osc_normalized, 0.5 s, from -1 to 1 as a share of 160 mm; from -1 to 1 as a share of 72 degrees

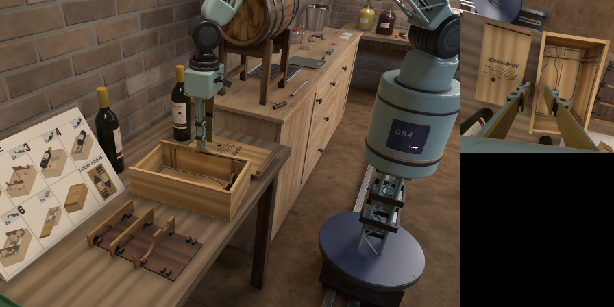R 562 -608 154, 0 0 -100, 100 10 0, 40. Camera 1475 -87 730, -78 -36 -52, -44 90 3

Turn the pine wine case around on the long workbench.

[-0.003, 0.002, -0.389, 0.000, 0.000, 0.000, 0.54]
